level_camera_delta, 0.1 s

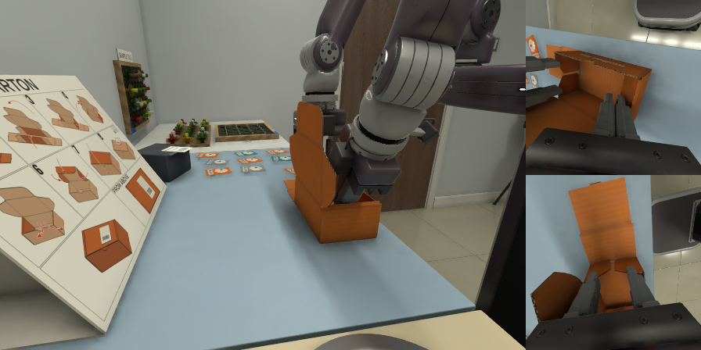R 112 187 552, 1 100 -8, 99 0 14, 44. L 129 195 421, -13 87 47, 11 49 -87, 6. Base. Camera 258, -1 34 94, 100 2 0

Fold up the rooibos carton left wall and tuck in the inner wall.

R501507501500500500499 L500499497495500498502 B500500500
